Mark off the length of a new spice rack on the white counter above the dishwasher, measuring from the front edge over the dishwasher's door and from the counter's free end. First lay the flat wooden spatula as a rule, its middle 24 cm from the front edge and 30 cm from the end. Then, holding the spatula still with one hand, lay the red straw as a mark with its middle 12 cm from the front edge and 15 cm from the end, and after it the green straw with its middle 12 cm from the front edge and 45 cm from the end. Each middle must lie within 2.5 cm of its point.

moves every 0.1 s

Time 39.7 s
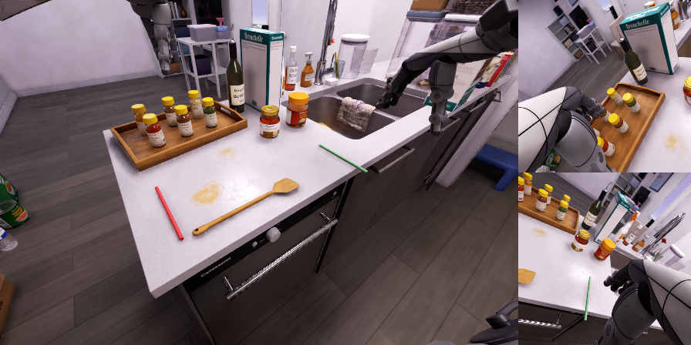C540 R565543346500600500474500597104t509490633i525612635m507613635r489613631e637530280 L446526378500600500526500403103t509510633i525388635m506387635r489387631e389511299

R499499498 L499499498
Ri499500500m500498500
Ri497500500m499479498r500489501
Ri494500500m498453484r499455493
Ri493500499m500443458r499437468
Rm501460454r500448443
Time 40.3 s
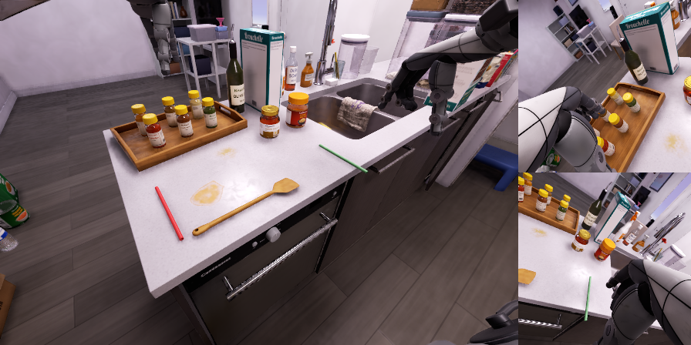C540 R565543346500600500474500597077t509490633i518612634m505555605r488554610e637530280 L446526378500600500526500403103t509510633i525388635m506387635r489387631e389511299

Rm502484468r500477451
Rr501496478
Rm500499493r502500493
Rr501501497
Rm500500497
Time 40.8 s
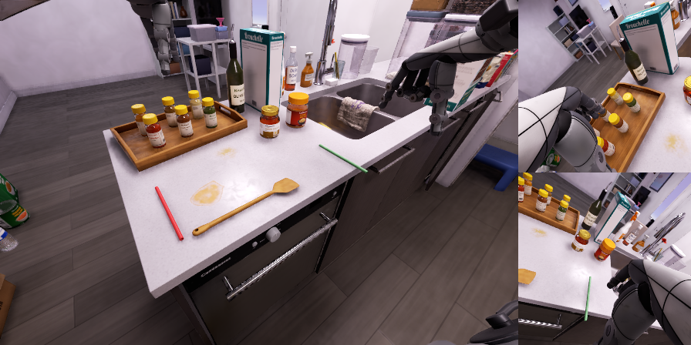C540 R565543346500600500474500597074t509490633i517612634m506547581r489544572e637530280 L446526378500600500526500403103t509510633i525388635m506387635r489387631e389511299

hold
Li499500500m500503500
Li497500500m499521497r499514501
Li494500500m499551481r499542493
Li493500500m500558455r500564464
Lm501538452r501550446
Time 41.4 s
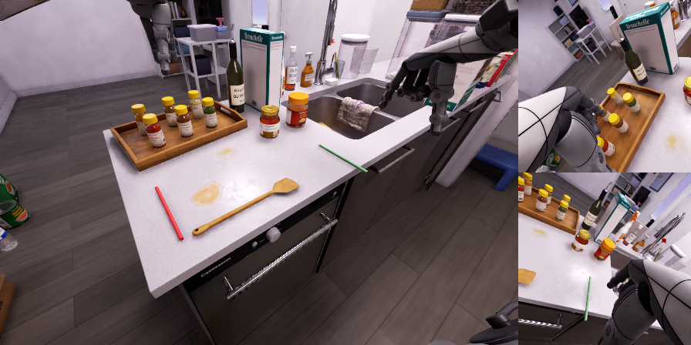C540 R565543346500600500474500597074t509490633i517612634m507547580r489544572e637530280 L446526378500600500526500403080t509510633i519388634m505440613r487434620e389511299

Lm501513468r502523455
Lm501502488
Lm500501496r501501493
Lr500500495
Lm500500499
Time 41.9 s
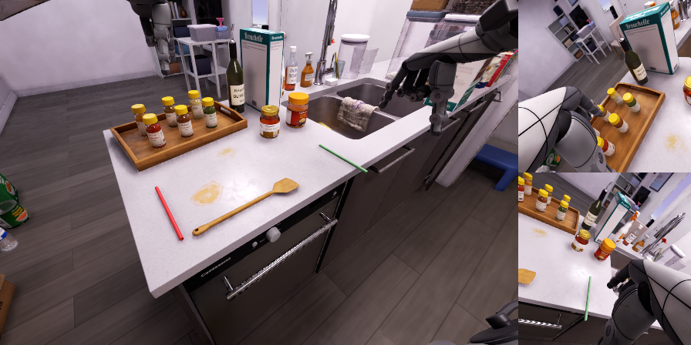C540 R565543346500600500474500597074t509490633i517612634m507547580r489544572e637530280 L446526378500600500526500403072t509510633i517389635m506453581r490457574e389511299

hold
Re500503503
R500499499e500509508
Re499511511
Re498513514
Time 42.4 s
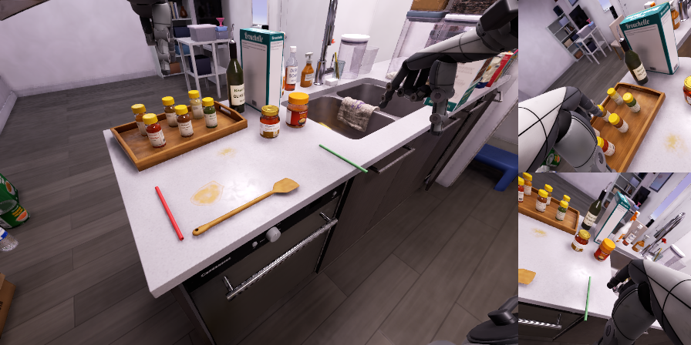C540 R565543346500600500474500597074t509490633i517612634m507547580r489544572e637533283 L446526378500600500526500403072t509510633i517389635m507453580r489457572e389511299

Re497516517
Re496519519
R499499498e495517518
Re497509510
hold
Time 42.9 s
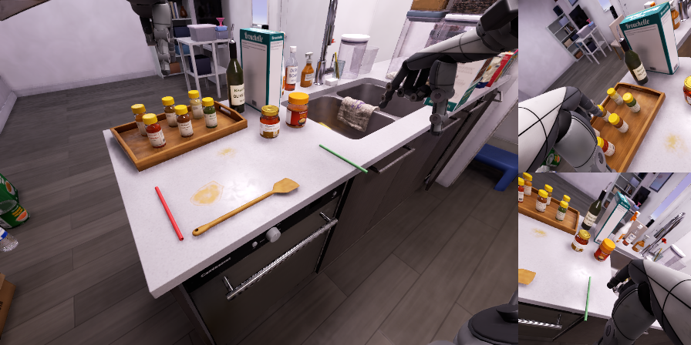C540 R565543346500600500474500597074t509490633i517612634m507547580r489544572e635542291 L446526378500600500526500403072t509510633i517389635m507453580r489457572e389511298

hold
hold
hold
hold
R492507497500499500500t501505501i500492502 L499505494500506500500t501495501i500503501
R484516496500497500500t501508501i499488502 L498512487500512500500t501492501i499506501
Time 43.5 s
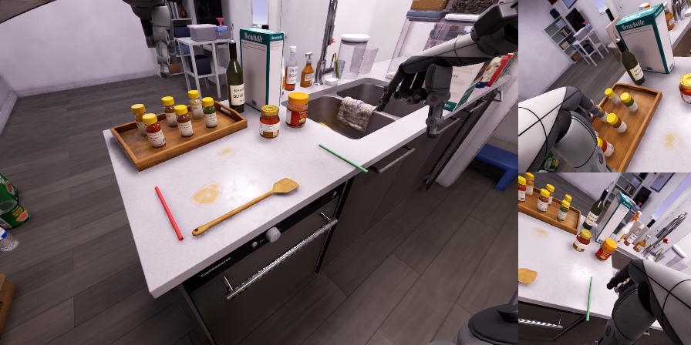C540 R563545346500600500473500596068t509493634i517608635m507547580r489544572e635542291 L445528377500600500520500402068t509507634i517391635m507453580r489457572e388511298

R475525495500497500500t502510500i500487501 L495520480500514500500t502490500i500509500
R468531494501497500500t502510500i500489499e495507511 L495526475500515499500t502490500i500510500
R464533493501496500500t502510499i500490495e491507517 L496530471500515499500t502490499i500509499
R462532493500496500500t502510496i500490492e489508523 L496531470500515499500t502490496i500510496
R460530493500497501500t502510492i500491490e482512532 L496531470499515500500t503490492i500510492
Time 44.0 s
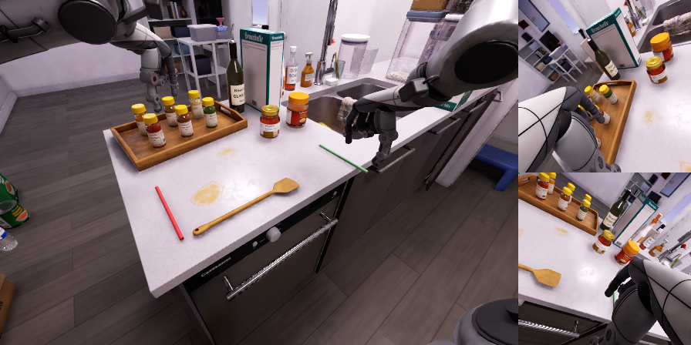C540 R545562343501600500467500594041t512510631i516587629m507547580r489544572e632545299 L444543363500600501493501400042t512490631i517409633m507453580r489457572e373522291

R458527493500497501500t502510490i500491493 L496531471499514500500t503490490i500510490
R456525492500497501500t502509492i500491496 L497532470499514499500t502491492i500509492
R455523492500497500500t502510496i500496499 L496532470499515499500t500497500i500503500r500500499
R454520492500496500500t501508499i500497500 L495531470499515500500t500488500i501512499m500500497r500500497
R453518492500496500500t499500503i500497499 L495531470499515500500t500502500i500501498m500500501r500499500
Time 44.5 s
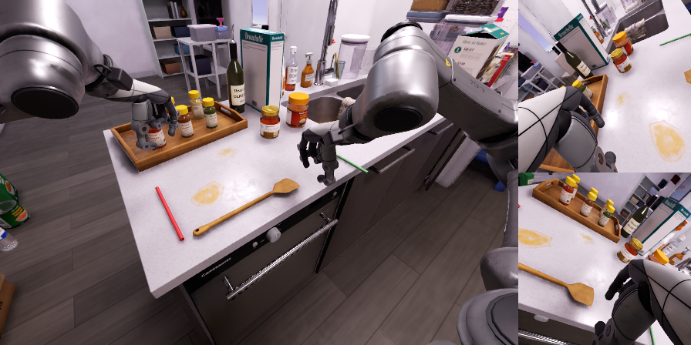C540 R521576340500600500461501592022t515524623i517578624m507547580r489544572e615553321 L442561348499600501466500406021t515476624i517424625m507453579r489457570e360534281

R452517491501497500500t499505502i502487496m500500498r500500497e455506539 L496531470499515499500t500501497i500499497m500500501r500500501
R453515491501497501500t499495499i500498500m501500500r500499500e454500532 L497530471500514499500t500503498i500496499
R455513492500496501500t500498497m500500501e459494526 L497528473500514500500t499499500i500503499
R458512493500496501500t500499498m500500501r500500501e459496522 L497524477499515500500t500489499i502514496m500500497r500500497
R465511494500497500500t500504499i500499500e463504518 L498519481499515499500t500497499i500502500m500500499r500499500e491508483
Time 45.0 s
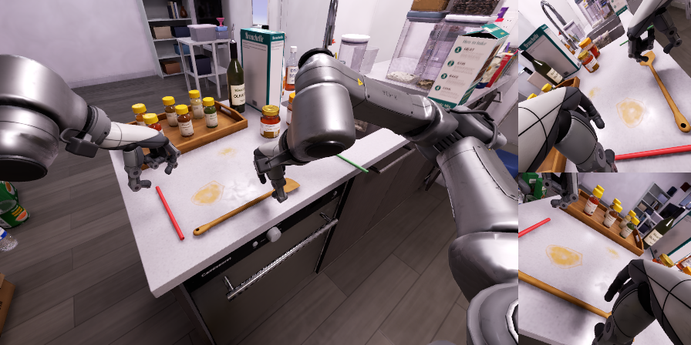C540 R497583336501600500455500589022t515523622i517575623m507547580r489543571e591553339 L441575334500600500442500419017t516474622i518429621m507453579r489457570e352543270

R472509495500497500500t501514497i502488496m500500498r500501498e469509513 L499515485500514499500t500502500i499494502m500500501r500500501e492506485
R481505496500497501500t500501500i500501500m499500500r500500501 L499510489500514500500t499505500e495506491
R488503497500497501500t500499501m500500501r500500501 L500507492499514500500
R495501498m500500501 L501503496500509500500i500499500
hold
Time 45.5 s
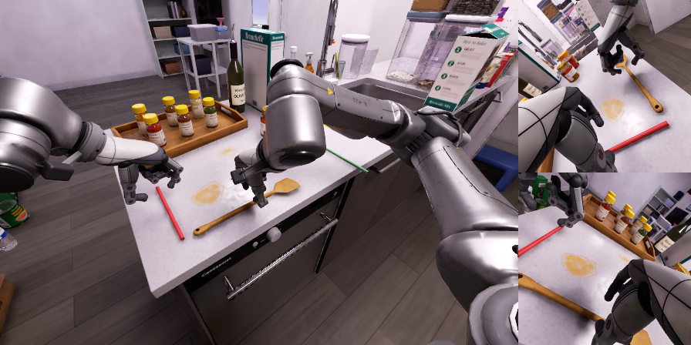C540 R489586335500600500451500587019t516526622i517575623m507547580r489544572e581556343 L440580330500600501426501433025t515478622i517420624m507453580r489457571e349546265

hold
hold
R500500499
L500499499
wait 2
R501499499 L501499498
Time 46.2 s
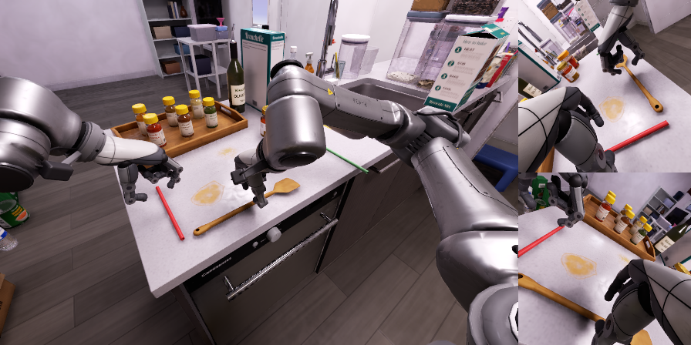C540 R489586335500600500451500587019t516526622i517575623m507547580r489544572e581556343 L440580330500600501426501433025t515478622i517420624m507453580r489457571e349546265

hold
hold
R502505499
R503511499
R502513499
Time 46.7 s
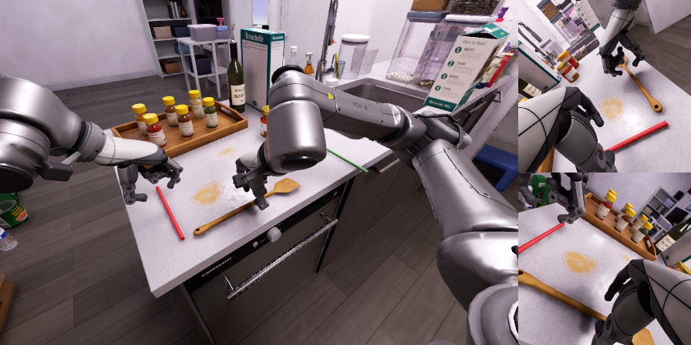C540 R490589335500600500451500587019t516526622i517575623m507547580r489544572e582557343 L440580330500600501426501433025t515478622i517420624m507453580r489457571e349546265

R502512499501499501500
R501510499
R501507499
R500504499
R500503499
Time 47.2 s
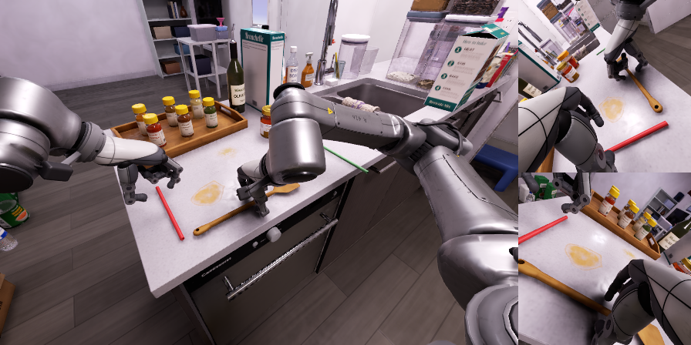C540 R490594335500600501451499587019t516526622i517575623m507547580r489544572e583560342 L440580330500600501426501433025t515478622i517420624m507453580r489457571e349546265

hold
hold
R501499499t500504500i500497500
R501498499t501505500i501496500
Rt501505500i501496500
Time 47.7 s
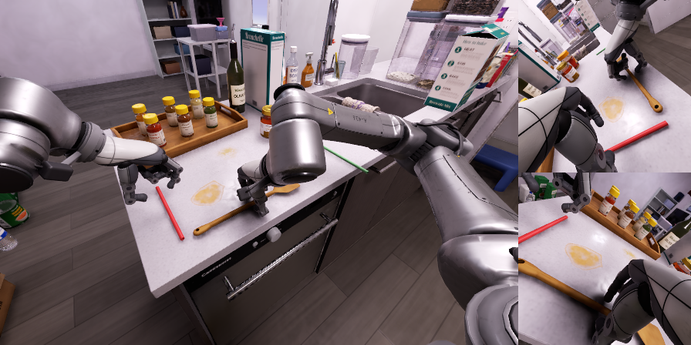C540 R490594335500600501451499587014t516530622i518572623m507547580r489544572e584560342 L440580330500600500426501433025t515478622i517420624m507453580r489457571e349546265

R500498499t501505500i501496500
Rt501505500i500496500
Rt501505500i500496500
Rt501505500i500496500
Rt501505500i500496500
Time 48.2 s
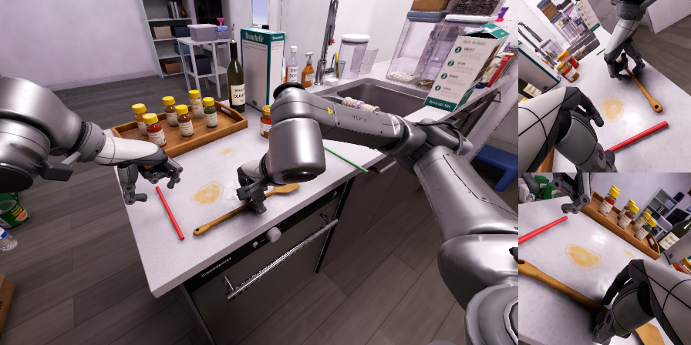C540 R490594335500600501451499587003t518537622i518567623m507547580r489544572e583560342 L440580330500600501426501433025t515478622i517420624m507453580r489457571e349546265

Rt501505500i500496500
Rt501505500i501496500
Rt501505500i501495500
Rt500501499i500499499
R501496499t500504498i500496498m500500499r500500498
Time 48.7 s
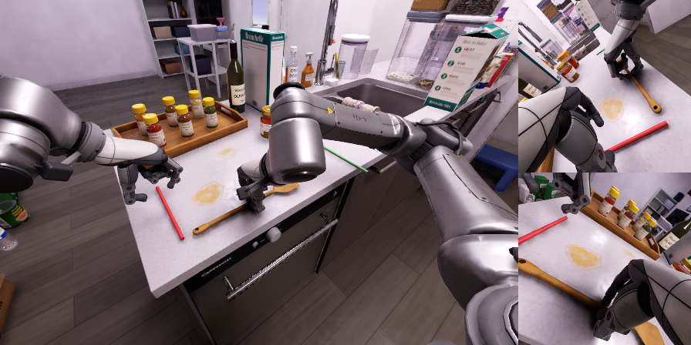C540 R490594335500600500451499587000t518541622i519564624m507547580r489544572e583560342 L440580330500600501426501433025t515478622i517420624m507453580r489457571e349546265

R501492499t501508497i501492496m500500496r500500497
R500486499t501509497i502491496r500500497
R500484499t501509497i502491496m500500497r500500497
R500489499t501510496m500500497r500500497
Rt501510496i501491496m500500497r500500497
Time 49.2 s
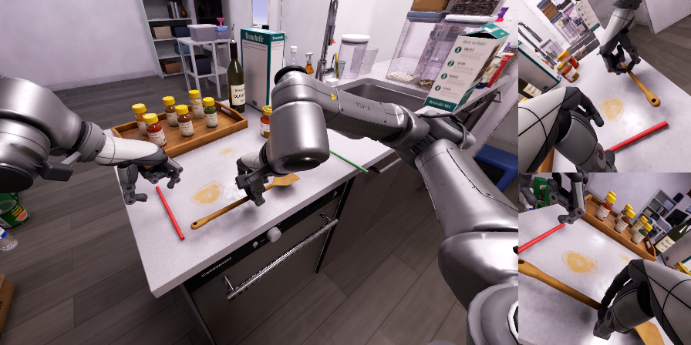C540 R490588335500600501451499587000t518543622i519563623m507547574r489544566e583556342 L440580330500600501426501433025t515478622i517420624m507453580r489457571e349546265

Rt501510496m500500497r500500497
Rt501509496m500500497r500501497
hold
Rt501510496m500500497r500501497
R501499499
R501499498
